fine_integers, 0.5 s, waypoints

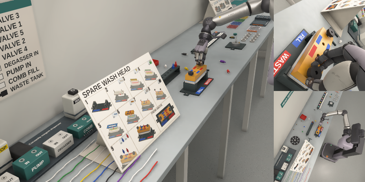R 479 -185 98, -1 -1 -100, 12 99 -1, 18, tips 13 24 104, 21 55 105, 5 55 105, -8 36 46. Base. Camera -45 1241 711, 49 -75 -45, -85 -52 -5
47894,-18512,9842,-1815,-31282,182,1781,1267,2441,10356,2073,5491,10500,543,5474,10524,-839,3614,4645,0,0,0

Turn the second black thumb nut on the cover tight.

47797,-18422,9879,-6968,-30595,-53,2317,1244,2076,10389,2131,5803,10528,555,5774,10533,-836,3569,4683,-3,12,-3
